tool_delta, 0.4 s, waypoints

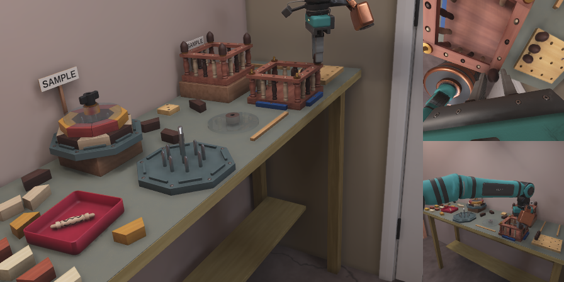R 276 353 1328, 0 100 0, -2 0 100, 31. Camera 1324, -4 41 91, 100 9 0

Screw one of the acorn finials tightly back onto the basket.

R501500500500499383500
